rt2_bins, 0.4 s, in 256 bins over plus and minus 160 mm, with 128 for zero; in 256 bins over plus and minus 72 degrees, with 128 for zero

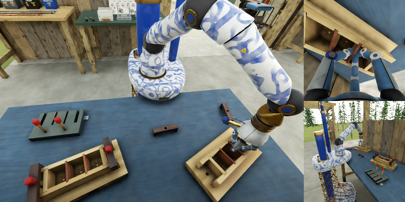R 547 246 80, 2 -5 -100, -42 91 -5, 2, tips 0 -11 146, 6 6 144, -5 6 144. Base. Camera 721 -135 570, -68 15 -72, 17 99 4

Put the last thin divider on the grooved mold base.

0 128 128 127 128 128 128 240 128 119 131 136 134 132 120 134 132 128 128 128
